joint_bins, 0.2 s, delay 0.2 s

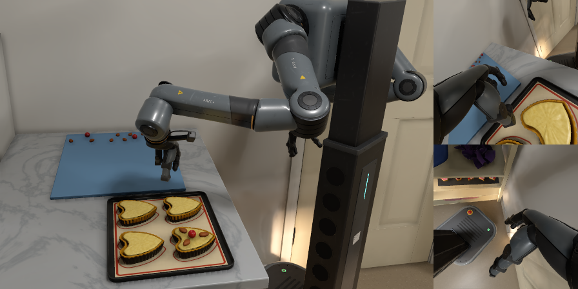R joints -55 11 -25 136 1 -76 1, 151 -183 782, -54 4 -84, 83 20 -52, 96, tips 17 -13 122, 29 106 123, 6 107 125, -18 107 121. L joints -51 32 44 120 92 -86 -78, 179 495 897, -1 0 -100, -62 79 0, 29, tips 17 -16 109, 27 -80 113, 6 -44 75, -13 -40 66. Torso joints 727. Base. Camera -616 1225 1432, 60 -70 -38, -75 -67 4

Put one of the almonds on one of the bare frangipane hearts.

128 128 128 128 128 128 128 255 128 128 128 128 128 128 128 128 128 128 128 128 141 128 107 139 95 147 177 44 128 128 128 128 129 128 128 128 128 128 128 128 128 128 128 128
